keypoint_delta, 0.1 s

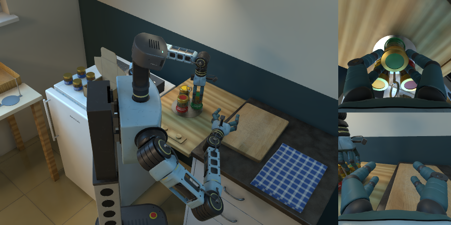R 331 995 1177, 44 0 90, 90 0 -44, 76, tips 19 -46 131, 19 46 131, -19 46 131, -19 -46 131. L 211 1053 1423, 0 100 1, -15 1 -99, 44, tips 19 30 131, 19 -30 131, -19 -28 131, -19 29 131. Base. Camera 1158, 3 64 77, 100 -5 0

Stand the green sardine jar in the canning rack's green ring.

R500500500503499498495500502t500500500i500500500m500500500r500500500 L500499500501500504499500495t500501500i500499500m500499500r500501500 B500500500
